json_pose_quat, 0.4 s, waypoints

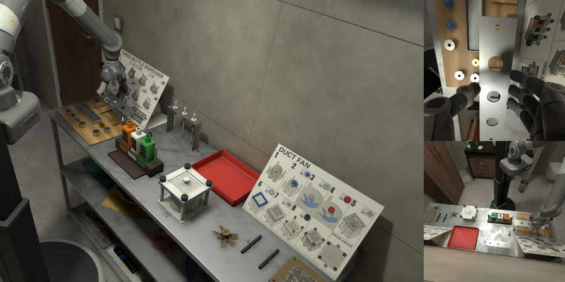R 603 -177 162, 1 -1 -100, 77 -64 1, 51, tips 0 -38 176, 30 36 178, 0 36 178, -30 36 178. Base. Camera -779 -708 978, 82 2 -57, 11 -99 13
{"arm": {"position": [0.603, -0.177, 0.162], "rotation": [0.005, 0.906, 0.424, 0.003], "gripper": 0.051, "thumb": [0.000, -0.038, 0.176], "index": [0.030, 0.036, 0.178], "middle": [0.000, 0.036, 0.178], "ring": [-0.030, 0.036, 0.178]}, "base": [0.000, 0.000, 0.000]}

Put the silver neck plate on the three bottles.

{"arm": {"position": [0.521, -0.245, 0.212], "rotation": [0.002, 0.904, 0.428, -0.003], "gripper": 0.036, "thumb": [0.000, -0.022, 0.172], "index": [0.030, 0.027, 0.176], "middle": [0.000, 0.027, 0.176], "ring": [-0.030, 0.027, 0.176]}}
